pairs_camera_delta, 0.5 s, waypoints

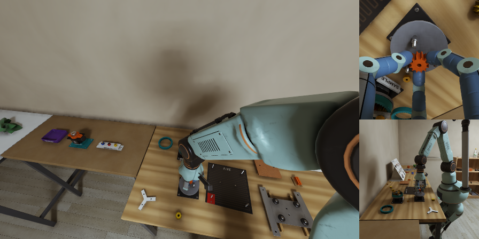R 44 265 564, 0 74 67, -99 9 -9, 20, tips 0 -18 146, 15 9 146, -15 8 147. Base. Camera 669, 0 -74 -68

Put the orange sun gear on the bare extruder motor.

position x=+0 y=+12 z=+12 rotation rx=+0.1 ry=+0.0 rz=+0.0 grip=-15 thumb thumb_x=+0 thumb_y=+12 thumb_z=-5 index index_x=-15 index_y=-6 index_z=-7 middle middle_x=+17 middle_y=-10 middle_z=-9
